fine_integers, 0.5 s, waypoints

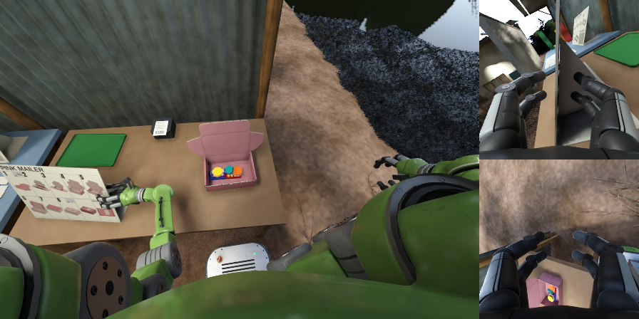R 291 -543 329, 45 -16 -88, -89 0 -46, 43, tips 18 -30 146, 18 30 147, -18 30 147, -18 -29 147. L 431 530 145, 16 99 -4, 85 -16 -49, 42, tips 18 30 147, 18 -28 146, -18 -29 147, -18 29 146. Base. Camera 99 -10 855, 52 -7 -85, -14 -99 0
29128,-54283,32850,-19751,20557,-6511,4341,1847,-2973,14648,1842,2968,14666,-1842,2955,14654,-1842,-2946,14684,43107,52967,14518,-15295,-7347,-9236,4226,1801,2993,14666,1842,-2833,14647,-1842,-2898,14655,-1842,2868,14621,0,0,0

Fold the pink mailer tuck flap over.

41506,-43768,33873,-19949,20652,-5483,4353,1890,-2989,14670,1842,3035,14618,-1842,2984,14660,-1842,-3027,14602,43561,43078,16596,-17432,-10435,-7651,4353,1795,3013,14656,1842,-2971,14640,-1842,-3046,14648,-1842,3021,14614,9,16,0
